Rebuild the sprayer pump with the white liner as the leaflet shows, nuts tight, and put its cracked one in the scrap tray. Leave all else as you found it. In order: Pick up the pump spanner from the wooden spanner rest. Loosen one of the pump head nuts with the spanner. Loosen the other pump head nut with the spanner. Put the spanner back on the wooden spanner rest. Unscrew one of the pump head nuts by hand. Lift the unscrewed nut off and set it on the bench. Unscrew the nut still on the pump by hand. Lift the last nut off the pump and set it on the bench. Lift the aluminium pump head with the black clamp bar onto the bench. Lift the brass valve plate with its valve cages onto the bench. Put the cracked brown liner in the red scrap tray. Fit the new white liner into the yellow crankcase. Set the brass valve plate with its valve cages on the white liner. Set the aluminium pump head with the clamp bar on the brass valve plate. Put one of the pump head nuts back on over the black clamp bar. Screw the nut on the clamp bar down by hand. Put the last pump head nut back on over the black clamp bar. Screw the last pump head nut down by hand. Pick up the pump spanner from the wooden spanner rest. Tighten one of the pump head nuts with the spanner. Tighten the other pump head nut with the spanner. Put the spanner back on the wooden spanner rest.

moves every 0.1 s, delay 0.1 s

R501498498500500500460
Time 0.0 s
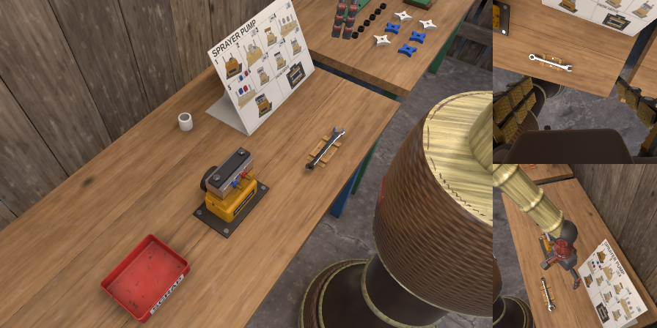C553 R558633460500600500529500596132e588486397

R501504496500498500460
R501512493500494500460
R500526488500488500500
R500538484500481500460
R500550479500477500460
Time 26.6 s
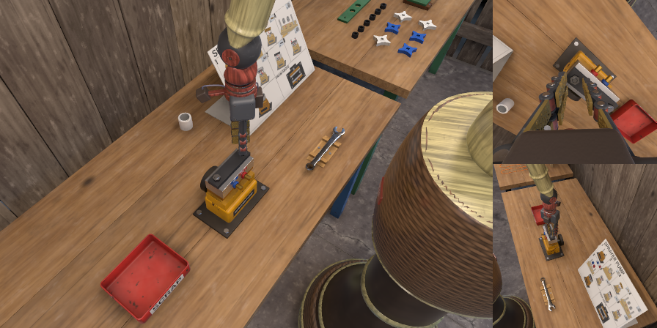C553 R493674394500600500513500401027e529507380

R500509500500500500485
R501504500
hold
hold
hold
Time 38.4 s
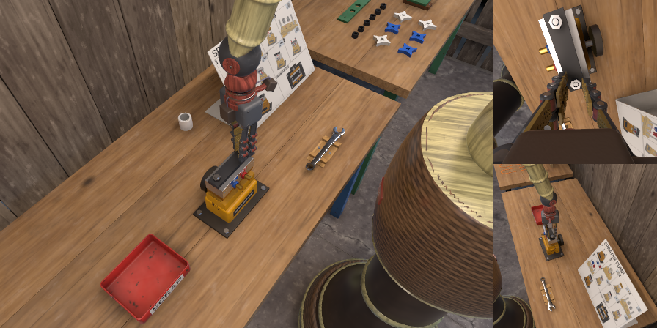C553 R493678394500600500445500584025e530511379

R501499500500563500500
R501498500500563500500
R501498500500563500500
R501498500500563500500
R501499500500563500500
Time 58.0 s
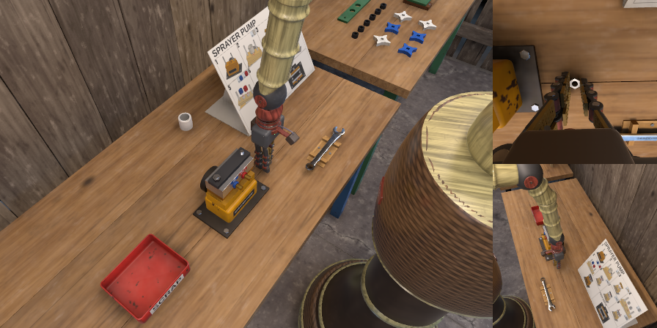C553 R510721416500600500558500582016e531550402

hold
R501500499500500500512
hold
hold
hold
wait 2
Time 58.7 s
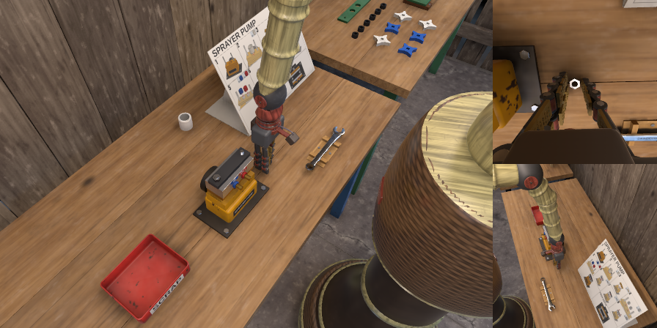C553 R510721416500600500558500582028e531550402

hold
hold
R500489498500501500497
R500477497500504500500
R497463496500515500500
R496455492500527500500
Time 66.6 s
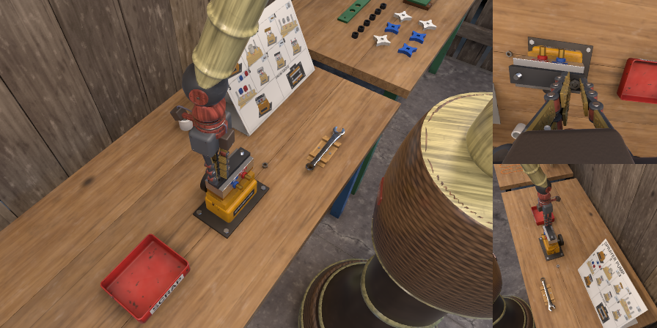C553 R479678374501600500457500410018e528517364

hold
hold
R501499500
hold
hold
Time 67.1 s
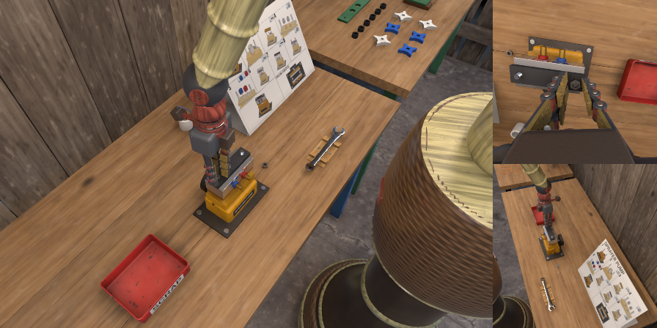C553 R479678374501600500457500410025e528517364

hold
hold
R501498500500524500500
R501498500500548500500
R501498500500562500500
R501498501500563500500
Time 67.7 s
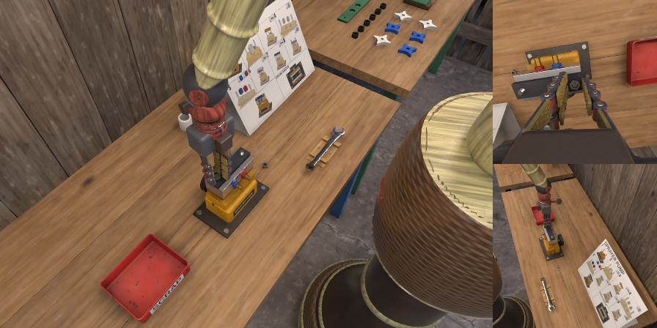C553 R479678374501600500424500435024e528517364

R501498501500563500500
R501498501500563500500
R502498500500563500500
R502498500500563500500
R501498501500563500500
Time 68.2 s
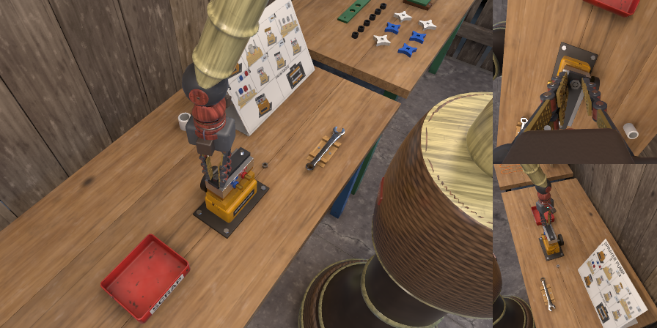C553 R479678374500600500407501537025e528517364

R501498501500563500500
R501499501500563500500
R502499500500563500500
R501499501500563500500
R501498501500563500500
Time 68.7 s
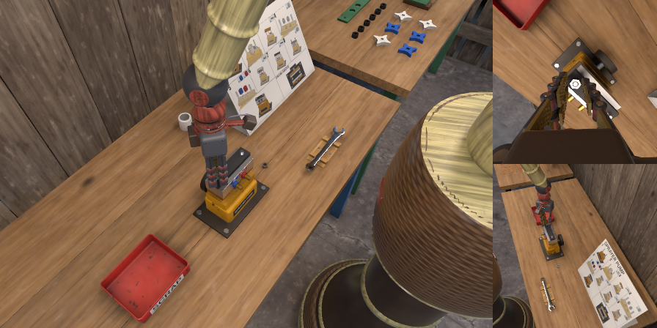C553 R479678374500600500490500599024e528517364

R501498501500563500500
R502498500500563500500
R502498500500563500500
R502498500499563500500
R501498501500563501500
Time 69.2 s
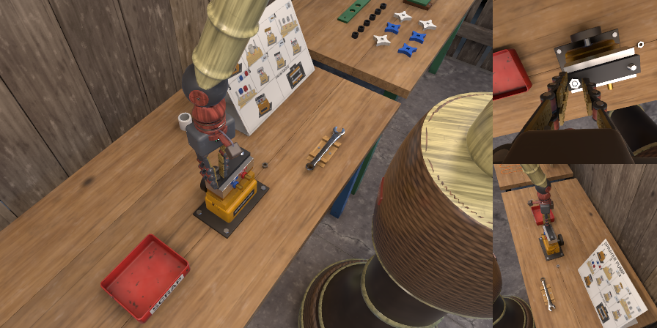C553 R479678374501600500583499556024e528517364

R501498501500563500500
R501499501500563500500
R501498501500563500500
R502499501500563500500
R501498500500559500488
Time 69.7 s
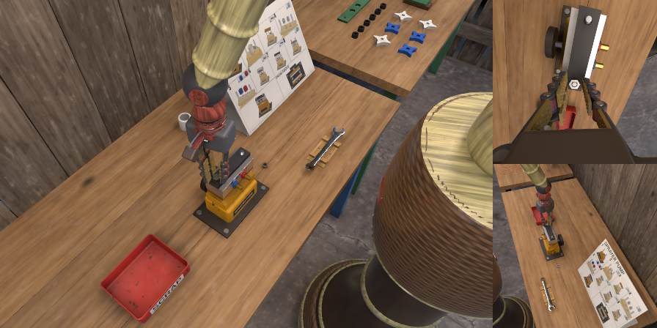C553 R478678374501600500588499452024e528517364

R501498500500540500500
R501498500500518501500
hold
hold
hold
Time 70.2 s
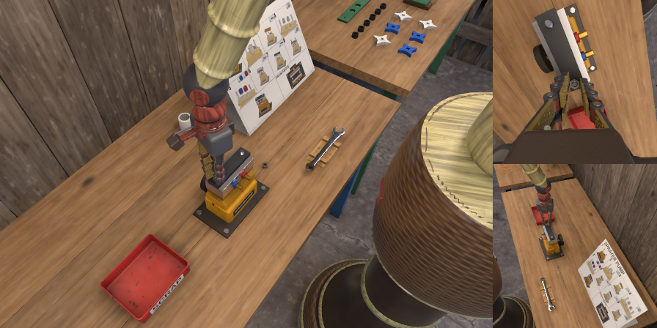C553 R478678374500600500556500417017e529517364

R502498500500496500493
R502498500500476500500
R502498500500453500500
R502498500500440500500
R502498500500437500500
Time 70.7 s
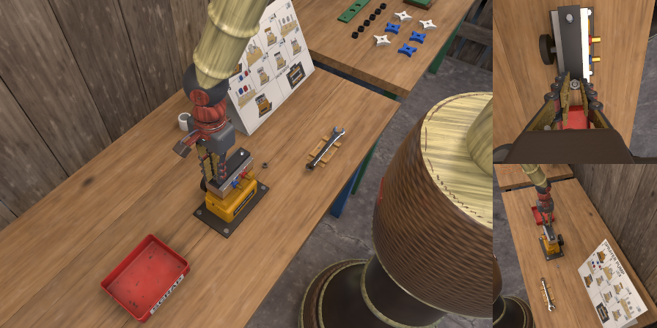C553 R478678374500600500585500447016e529517364

R502498500500436500500
R502498500500436500500
R502498500500436500500
R502498500500436500500
R502498500500436500500
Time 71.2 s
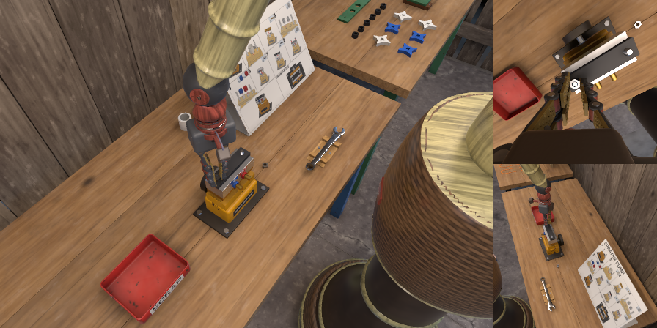C553 R478678374500600500581500559016e529517364

R502498500500436500500
R502498500500436500500
R502498500500436500500
R502498500500436500500
R502498500500436500500
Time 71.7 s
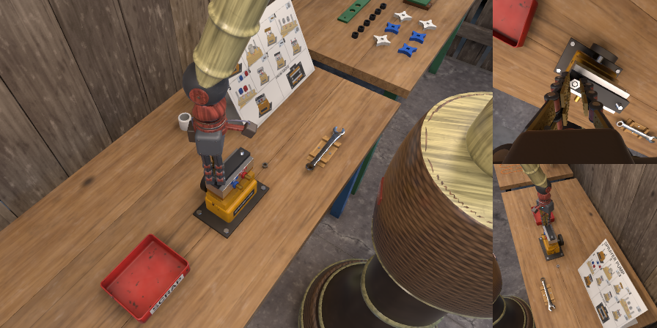C553 R478678374500600499496501600016e529517364

R502498500500436500500
R502498500500436500500
R502498500500435500500
R502498500500435501500
R502498499500436501500
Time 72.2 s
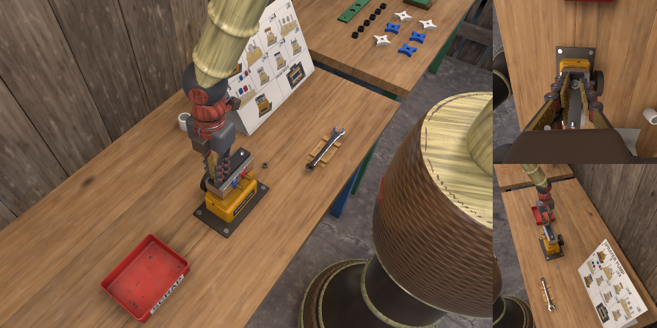C553 R478678374501600500410501543016e529517364

R502498499500436500500
R502498499500436500500
R502498499500436500500
R502498499500436500500
R502498499500440500510
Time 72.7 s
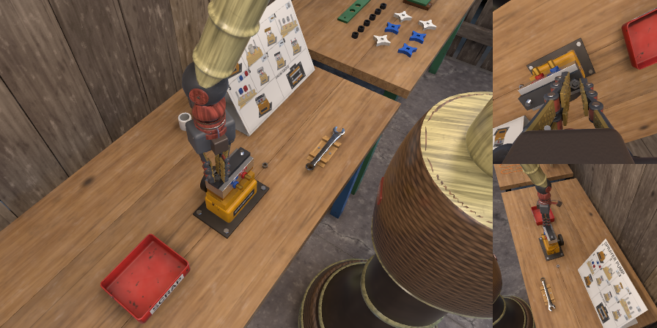C553 R478678374500600500420500440016e529517364

R502498500500459500508
R502498500500481500500
hold
hold
hold
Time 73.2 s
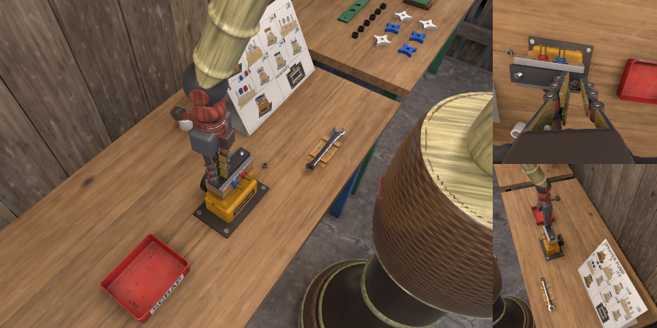C553 R479678374500600500457500410022e529517363

hold
hold
hold
hold
hold
R502498500500524500500
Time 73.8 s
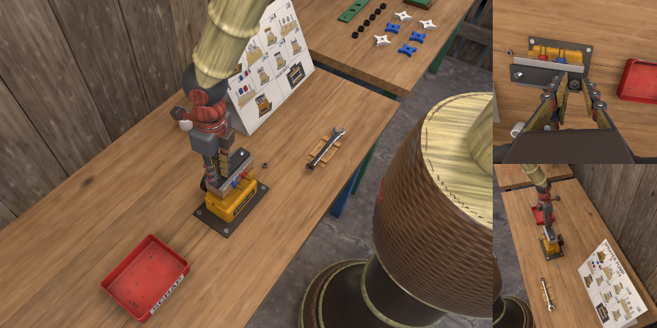C553 R478678374500600500457500410024e529517363

R502499500500548500500
R502499500500562500500
R501499500500562500500
R501498501500563500500
R501498501500563500500
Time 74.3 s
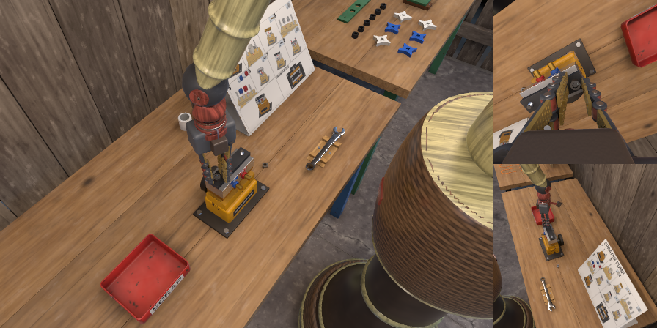C553 R479678374501600500404501472024e529517363

R502498501500563501500
R502498500500563501500
R502498500500563500500
R501498501499563500500
R501499501499563500500
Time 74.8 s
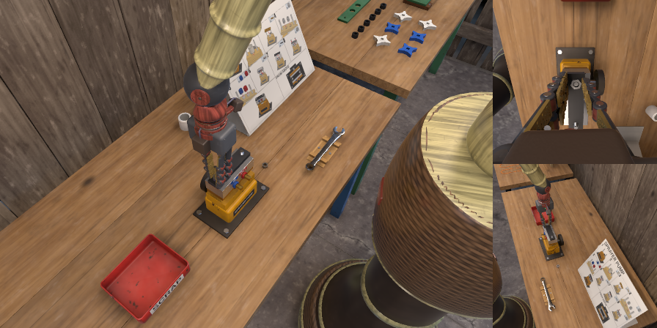C553 R479678374500600500424500565024e529517363

R501499501500563500500
R501498501500563500500
R501498500500563500500
R502498500499563500500
R502499500499563500500
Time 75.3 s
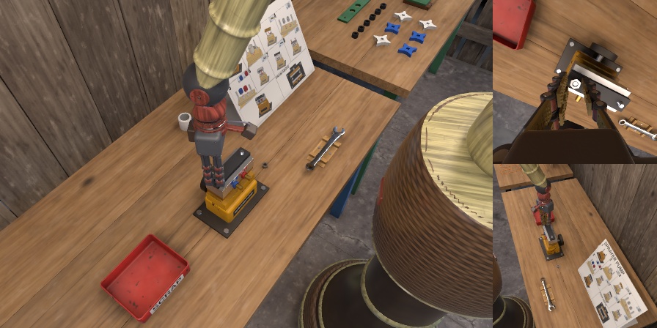C553 R479678374500600500522500598024e529517363

R501498501500563500500
R501498501500563500500
R501498501500563500500
R502499501500563500500
R502499501500563500500
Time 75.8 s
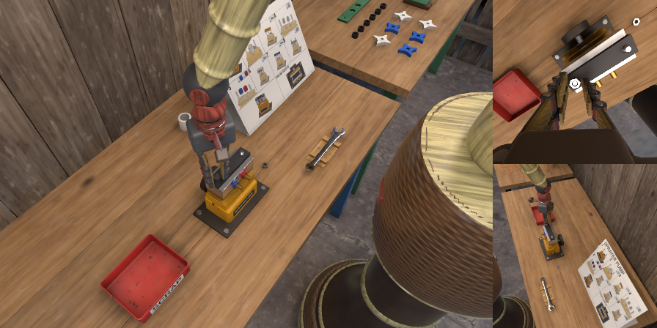C553 R479678374500600500597500526024e529517363

R501498500499563500500
R501498500499563500500
R501498501500559500488
R502499501500540500500
R501498500500518500500
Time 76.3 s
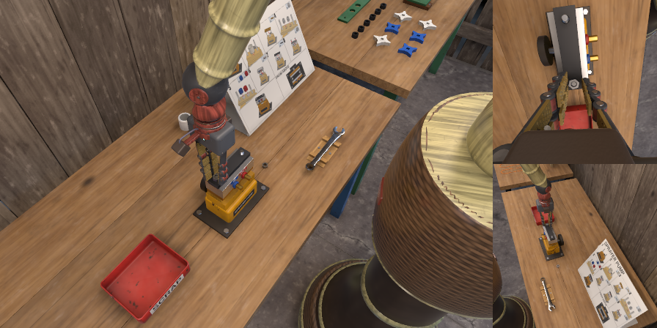C553 R479678374501600499569499428024e529517364

hold
hold
hold
R503499500500496500500
R503498500500476500493
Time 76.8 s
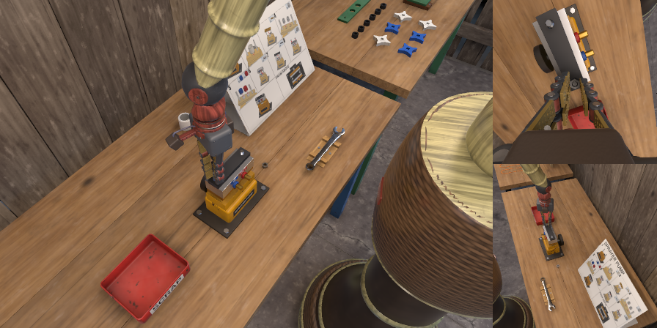C553 R478678374500600500557500418017e529517364

R503498500500453500504
R503498500500439500500
R503498500500436500500
R503498500500436500500
R502498500500436500500
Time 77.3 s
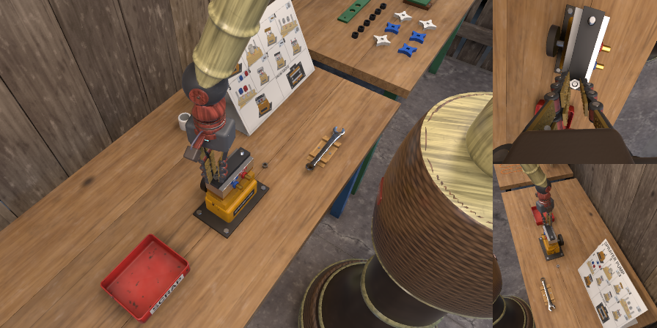C553 R478678374500600500597500477016e529517363

R502498500500436500500
R502498500500436500500
R502498500500437500500
R502498500500437500500
R502498500500437500500
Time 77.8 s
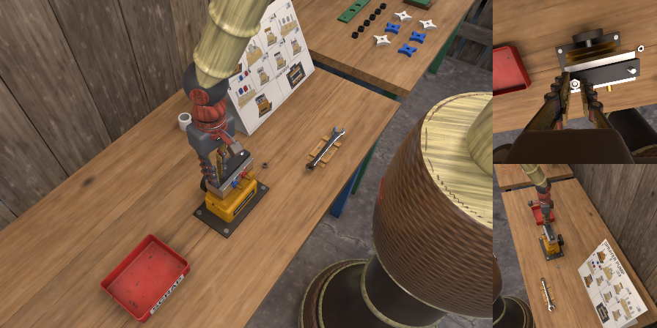C553 R478678374500600500557500582016e530517363

R502498500500436500500
R502498500500436500500
R502498500500436500500
R502498499500437500500
R502498499500437500500
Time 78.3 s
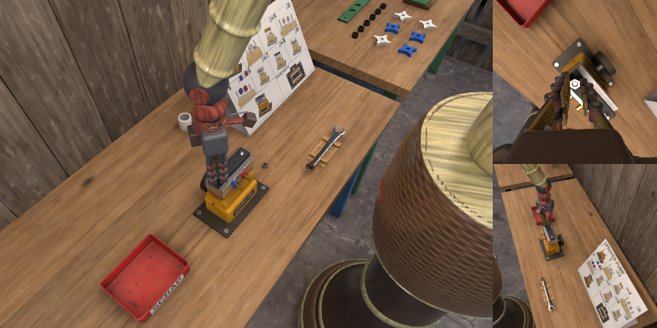C553 R478677374500600500463500593016e530517363

R502498499500437500500
R502498499500437500500
R502498499500436500500
R502498499500436500500
R502498499500437500500
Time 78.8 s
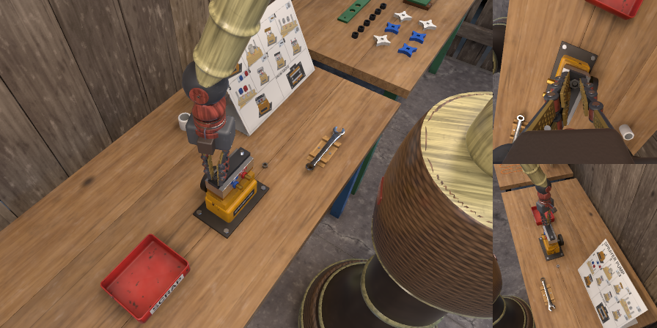C553 R478677374500600500401500511016e530517363

R502498499500437500500
R503498499500437500500
R503498499500440500510
R503498499500460500508
R503499499499481500500
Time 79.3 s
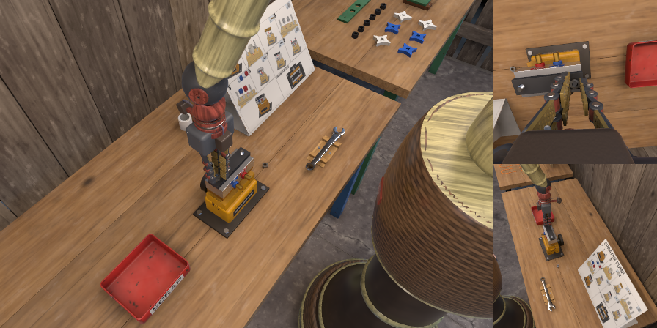C553 R478677374500600500450500413016e530517363

hold
hold
hold
hold
R501498501
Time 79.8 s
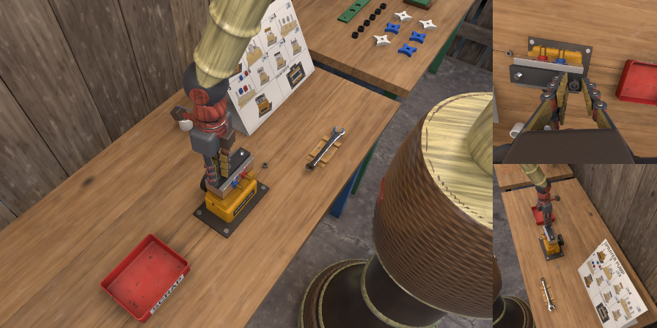C553 R479677374500600499457500410024e530517363

hold
hold
R501498501500524500500
R501498501500548500500
R501498501500562500500
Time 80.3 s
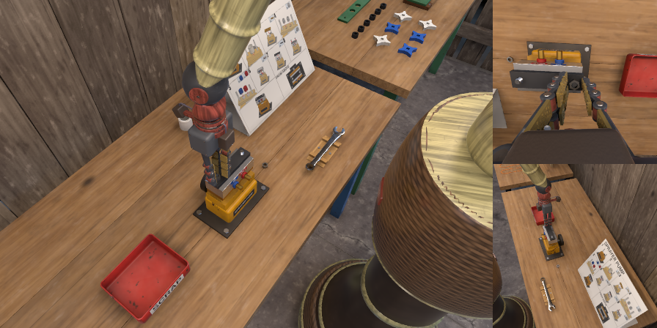C553 R479677374500600499440500420024e530517364

R502498501500563500500
R501498501500564500500
R501498500500564500500
R501499500500564500500
R502499500500563500500
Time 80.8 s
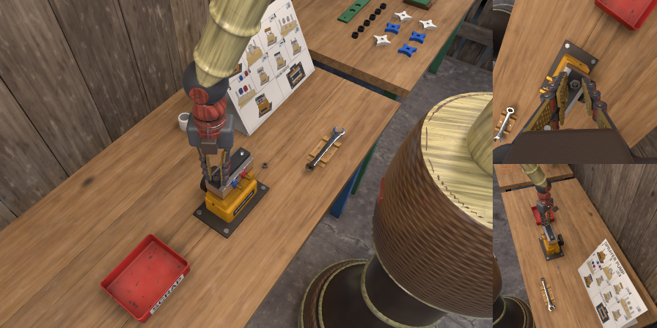C553 R478677374500600500401500517024e530517364

R502498501500563500500
R501498501500563500500
R501498501499564500500
R501499501499564500500
R502498501500563500500
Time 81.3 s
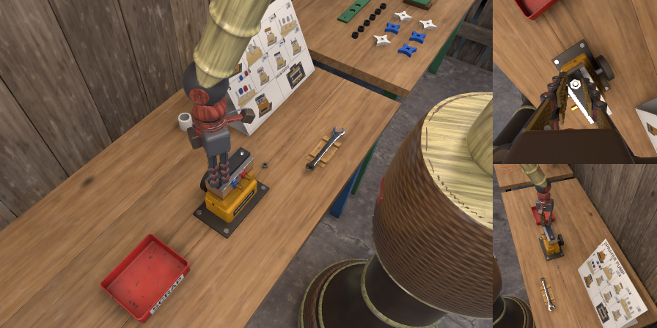C553 R478677374500600500470500595024e530517363

R502498500500563500500
R502498500500563500500
R501499500499564500500
R501498501499563500500
R501498501500563500500
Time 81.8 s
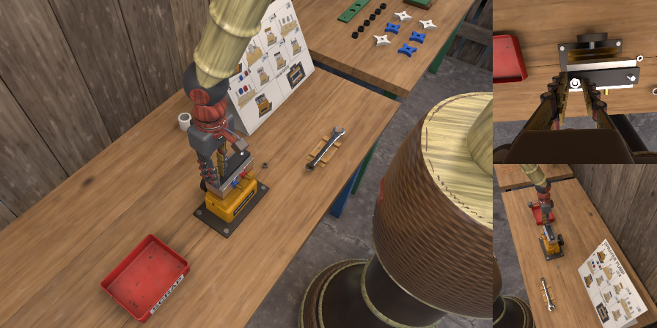C553 R479677374500600500571500571024e530517363

R502498501500563500500
R501499500500564500500
R501499501500564500500
R501498501500563500500
R502498501500563500500
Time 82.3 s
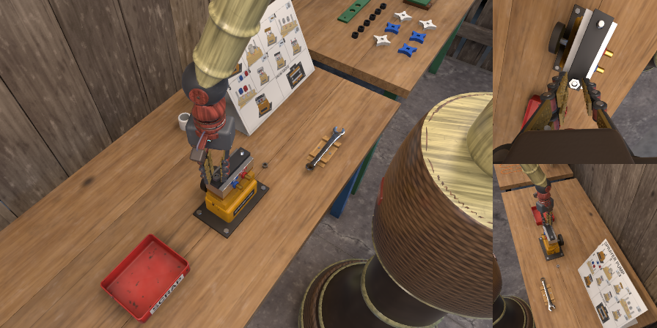C553 R478677374501600500595500470024e530517363

R502498500500560500488
R502499500500540500500
R501499500500518501500
hold
hold
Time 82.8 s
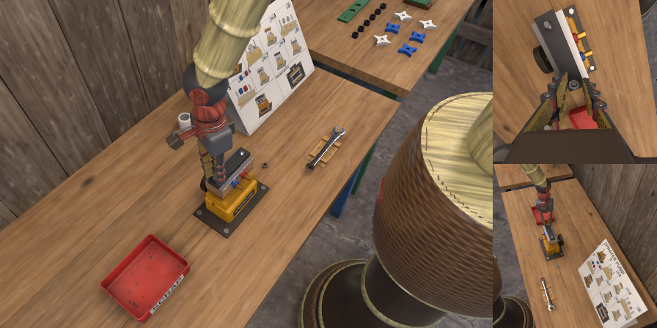C553 R479677374500600500554500416024e530517363

hold
R502498500499496500500
R502498500500476500493
R502498500500453500500
R502498500500439500500
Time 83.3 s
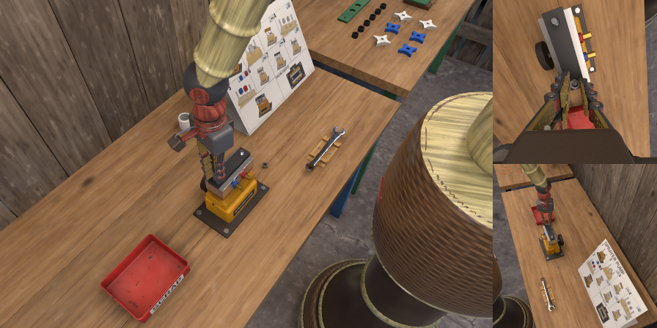C553 R478677374500600500577500436016e530517363

R502498500500437500500
R502498500500436500500
R502498500500436500500
R502498500500436500500
R502498500500437500500
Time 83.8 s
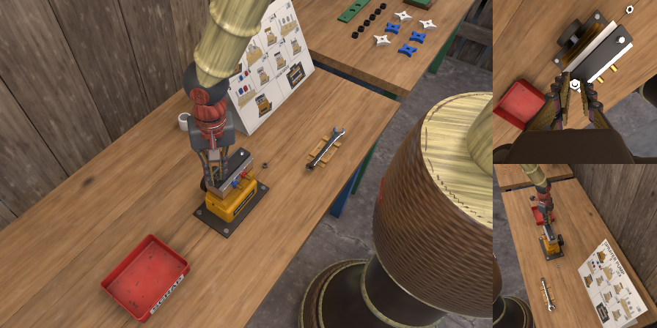C553 R478677374500600500596500529016e530517363

R502498500500437500500
R502498500500437500500
R502498500500436500500
R502498500500436500500
R502498500500437500500
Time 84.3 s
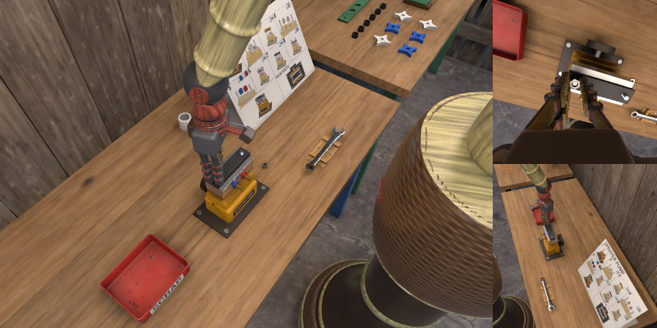C553 R478677374500600499518501598016e530517364

R502498500500437500500
R502498500500437500500
R502498500500436500500
R502498500500436500500
R502498500500436500500
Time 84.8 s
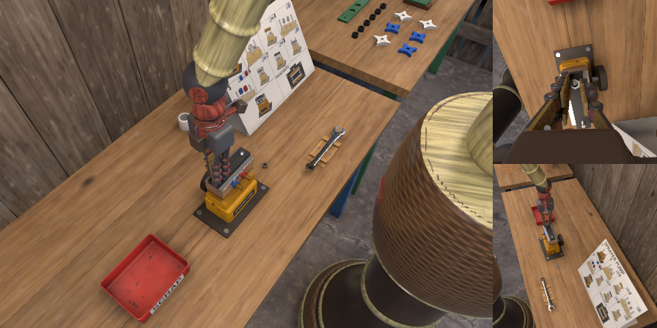C553 R478677374500600499421501561016e530517364

R502498500500437501500
R502498499500437501500
R502498499500437500500
R502498499500436500500
R502498500500436500500
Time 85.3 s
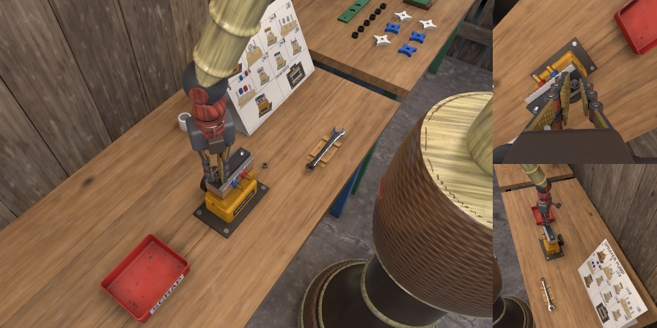C553 R478677374500600500414500449016e530517363

R502498500500440500510
R502498500500460500508
R502498500500482500500
hold
hold
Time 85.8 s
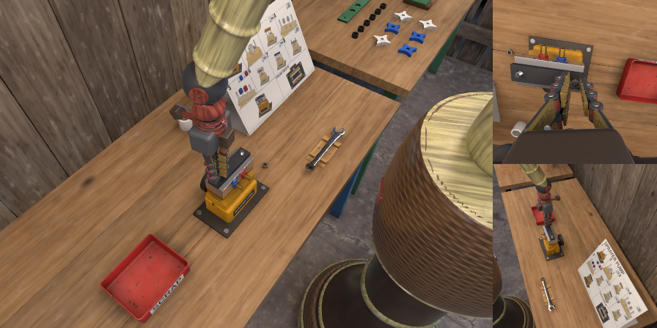C553 R479677374501600500457500410018e530517363

hold
hold
hold
R501498501
hold
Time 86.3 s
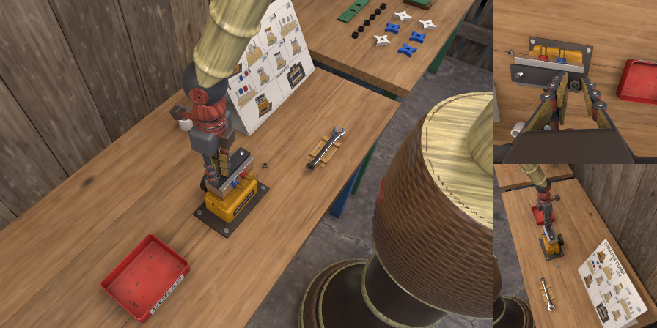C553 R479677374501600500457500410024e530517363

hold
hold
hold
R501499500
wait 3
R502498501500523500500
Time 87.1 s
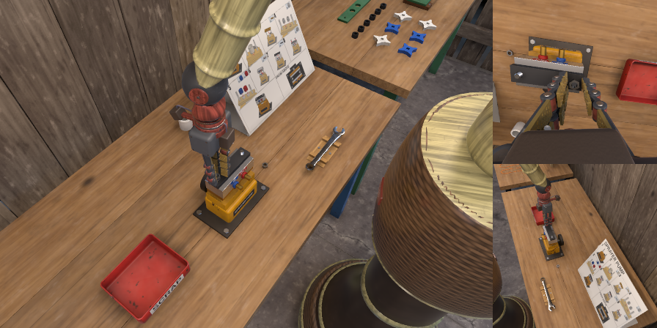C553 R479677374501600500457500410024e530517363

R502498501500546500500
R502498501500559500500
R501498501500560501500
R501498501500560500500
R501499500500560500500
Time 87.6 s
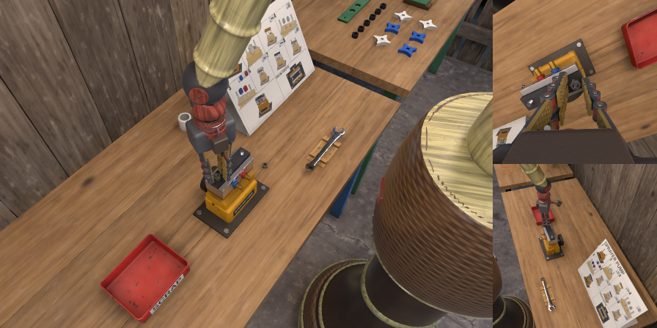C553 R479677374500600500409500459024e530517363

R502499500500561500500
R502499500500561500500
R501498501500560500500
R501498501500560500500
R501498501500560500500
